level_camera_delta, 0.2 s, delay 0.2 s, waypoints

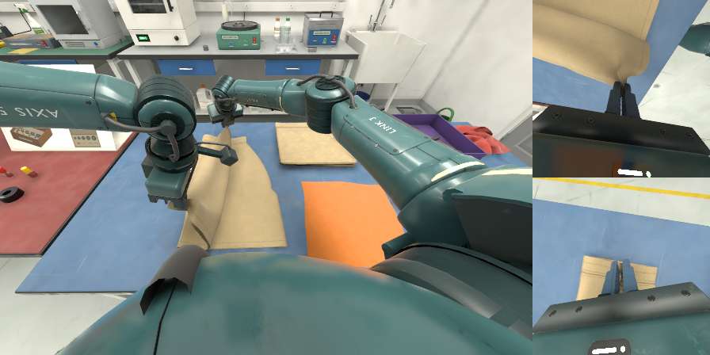R -161 385 618, -23 82 52, 91 -1 42, 8. L -179 309 208, -28 96 0, 1 0 -100, 5. Base. Head -22 49. Camera 472, 0 75 66, 100 0 0

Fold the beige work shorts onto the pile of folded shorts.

R507509500500500513498 L536528500500500510495 B500500500
